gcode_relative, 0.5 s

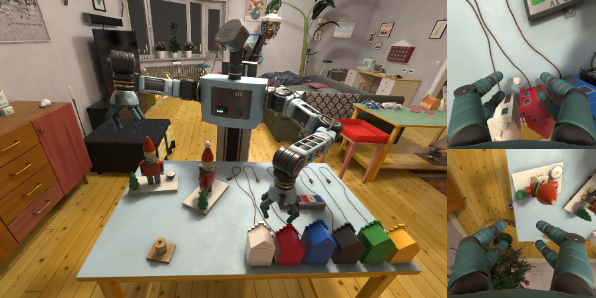R 474 -314 301, 20 -1 -98, -21 98 -5, 46, tips 19 -31 131, 19 31 131, -19 31 131, -19 -32 131. L 534 260 96, -8 5 -100, 6 100 5, 58, tips 18 37 131, 19 -37 131, -19 -37 131, -19 37 131. Base. Camera 1047 161 607, -85 -17 -49, -22 97 5

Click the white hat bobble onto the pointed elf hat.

T1 G91 G1 X56.6 Y-51.7 Z-0.2 A-0.8 B-11.9 C-9.3 S46.5
T2 G91 G1 X3.2 Y-5.9 Z-27.5 A-1.0 B0.2 C2.5 S58.1
